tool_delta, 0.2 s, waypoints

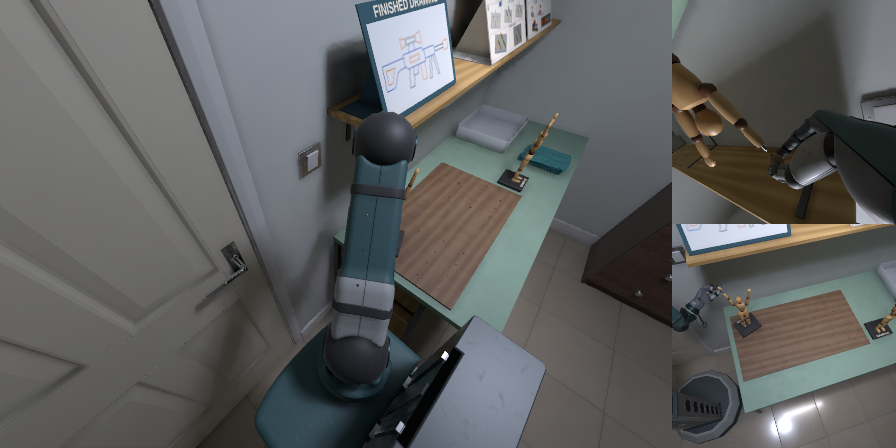R 160 505 620, 69 -40 60, -64 3 77, 2, tips 17 34 124, 17 57 125, 7 45 63. Base. Head -46 49. Camera 875, 0 75 66, 100 0 0

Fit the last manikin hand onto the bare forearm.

R501500500500500500498t501509497i501490497m500500500 B500500500 E501500
